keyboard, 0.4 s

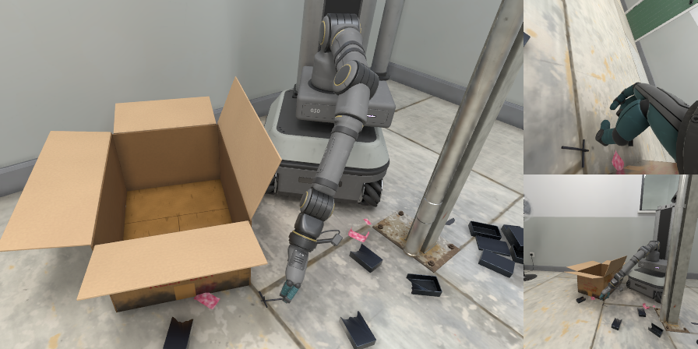R 79 689 479, -24 97 -1, -27 -8 -96, 14, tips 14 20 90, 14 56 91, 5 37 62. Camera 784, 2 59 81, 100 -3 0

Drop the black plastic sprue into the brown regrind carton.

> a2 f7 w3 i1 e1 l1 x1 thumb 0 2 0 index 0 1 0
